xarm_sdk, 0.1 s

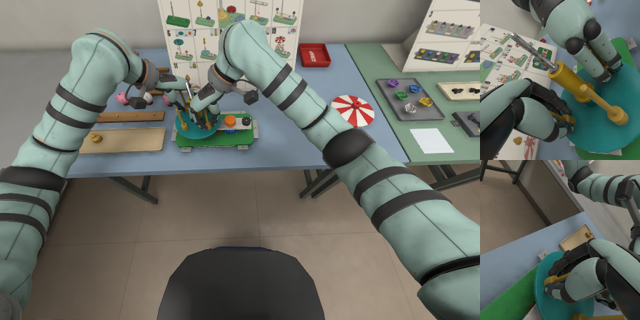R 511 95 79, 0 0 -100, -25 97 0, 8, tips 13 27 104, 20 47 105, 5 49 105. L 573 164 79, 3 -2 -100, -61 79 -3, 7, tips 12 -29 105, 20 -48 105, 5 -49 105. Base. Head 1 46. Camera 214 3 439, 47 1 -88, 2 -100 0
right.set_servo_cartesian([510.6, 94.9, 79.3, 179.8, -0.2, -165.4])
right.set_gripper_position(87)
right.move_thumb(13.0, 27.1, 104.4)
right.move_index(20.0, 47.2, 104.9)
right.move_middle(5.5, 48.8, 105.3)
left.set_servo_cartesian([573.3, 163.6, 78.6, -178.0, 0.3, -142.4])
left.set_gripper_position(73)
left.move_thumb(12.2, -28.9, 104.7)
left.move_index(20.5, -48.3, 104.9)
left.move_middle(4.8, -48.6, 105.3)
base.move(0.0, 0.0, 0.0)
head.move(1.0, 46.0)

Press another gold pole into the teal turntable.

right.set_servo_cartesian([510.8, 94.9, 78.1, 179.8, -0.3, -165.4])
right.set_gripper_position(0)
right.move_thumb(14.8, 45.2, 97.7)
right.move_index(18.5, 40.9, 102.7)
right.move_middle(4.7, 40.4, 101.8)
left.set_servo_cartesian([573.4, 163.5, 77.6, -178.0, 0.3, -142.4])
left.set_gripper_position(0)
left.move_thumb(12.7, -45.3, 98.8)
left.move_index(18.8, -42.3, 103.1)
left.move_middle(4.5, -38.4, 100.2)
base.move(0.0, -0.1, 0.0)
